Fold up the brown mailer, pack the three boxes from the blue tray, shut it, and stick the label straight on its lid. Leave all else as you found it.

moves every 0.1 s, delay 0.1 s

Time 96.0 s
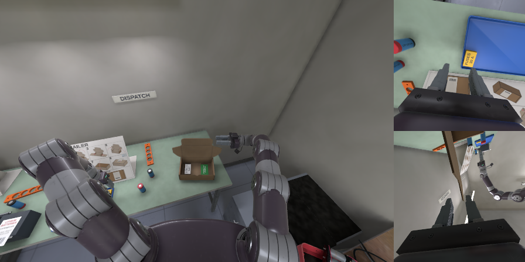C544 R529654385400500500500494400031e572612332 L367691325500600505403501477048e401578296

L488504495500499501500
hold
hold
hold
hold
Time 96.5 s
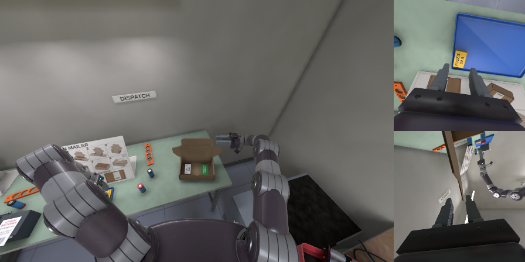C544 R529654385400500500500494400031e572612333 L364692324499600505403500476048e399580295

hold
L500499499
L501499500
hold
hold
hold
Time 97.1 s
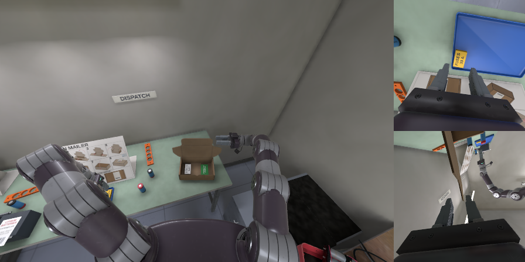C544 R529654385400500500500494400031e572612333 L364692325499600505403500476048e399580295

L501515500
L501531500500501500500
L501536500
L500528500
L501521499
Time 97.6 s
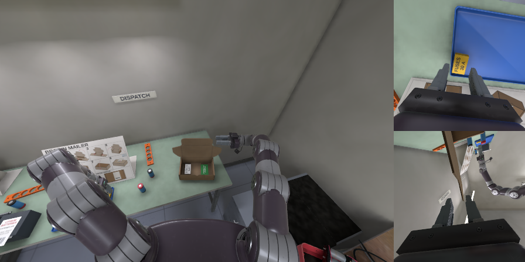C544 R529654385400500500500494400031e572612332 L364705325499600505403500477048e396590298

L501515499
L501509499
hold
hold
L501499499500501500497
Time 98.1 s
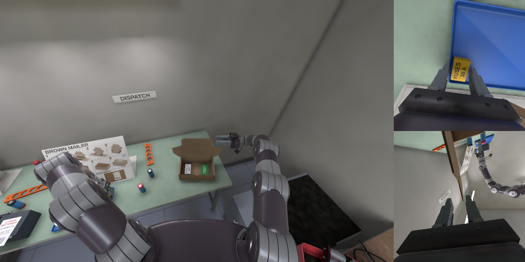C544 R529654385400500500500494400031e572612333 L364710325499600505403500477048e395594299

hold
L500499499500500500497
hold
L500499499500500501497
hold
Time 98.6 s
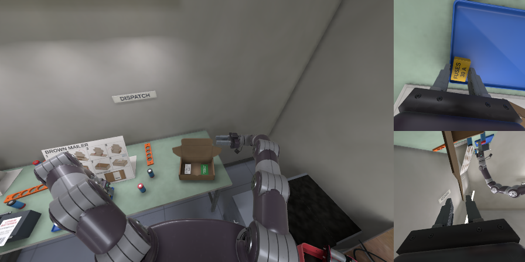C544 R529654385400500500500494400031e572612333 L364710325499600505402500478040e395594299

L501499499500500500497
hold
L501499499500500500497
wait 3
L500497499
L500490499
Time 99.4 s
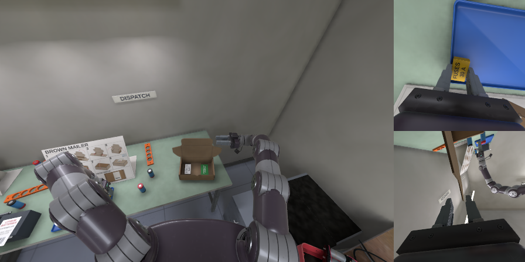C544 R529654385400500500500494400031e572612332 L364710325499600505402500478036e395594299

L500480500
L501466500
L502456499
L504451499
L509451500
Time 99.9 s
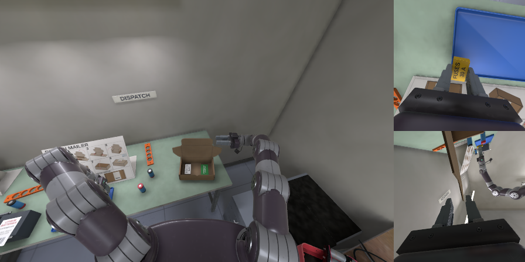C544 R529654385400500500500494400031e572612332 L364695325498600505402500478036e400580296

L521458503500501499500
L535467505500502499500
R501499499 L547479507500503500500
L553488507500504500500
L554493507500504499500
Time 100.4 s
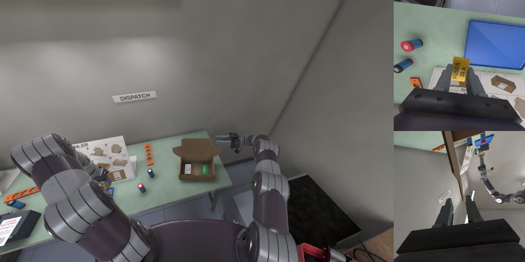C544 R529654385400500500500494400031e572612333 L380678328498600505402499481036e414565295

L554494507500504499500
L554494507500504499500
L555494508500503499500
L555494508500503499500
L555495507500504499500
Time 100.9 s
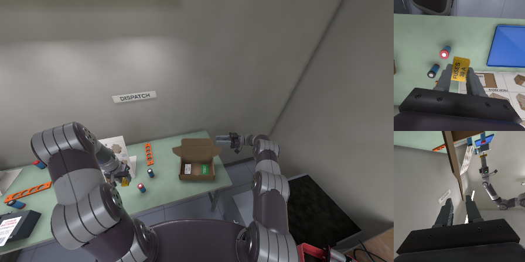C544 R529654385400500500500494400031e572612333 L407675333499600505401499487036e430559297

L554495507500504499500
L554494508500504499500
L554494508500504499500
L554494508500504499500
L554494507500503499500
